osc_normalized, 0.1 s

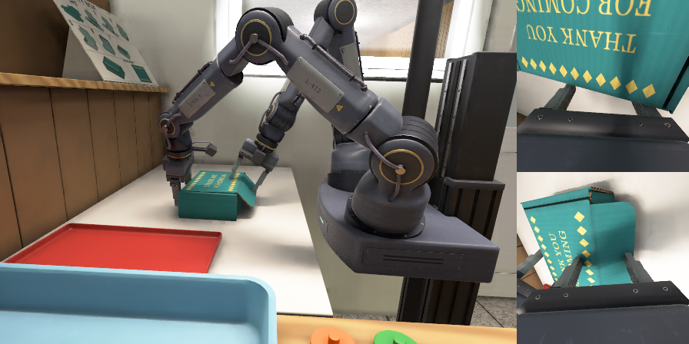R 400 -91 71, 46 2 -89, -89 -3 -46, 72. L 569 -33 50, 6 -34 -94, -3 94 -35, 90. Base. Camera 287 765 323, 8 -97 -25, -100 -9 3

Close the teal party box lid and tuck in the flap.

[-0.015, 0.001, 0.009, 0.002, 0.049, -0.001, -0.65, -0.001, -0.001, -0.003, 0.000, 0.000, 0.000, -0.64, 0.000, 0.000, 0.000]
